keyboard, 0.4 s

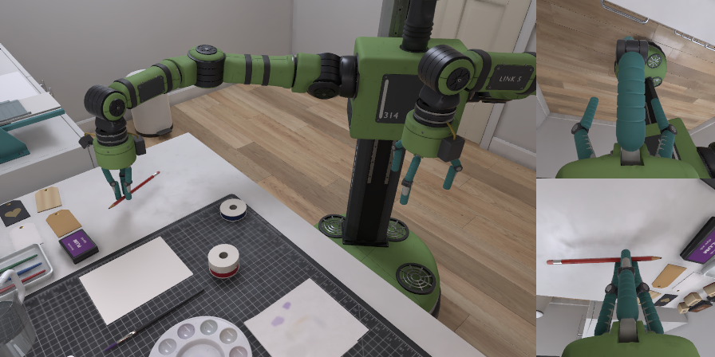R -342 612 752, -4 100 -4, 5 -4 -100, 12. L 272 483 609, 0 100 0, -100 0 9, 102. Camera 1407, 0 60 80, 100 1 0

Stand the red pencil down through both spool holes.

R> d39 r50 s45 k12 e5 j10 x5
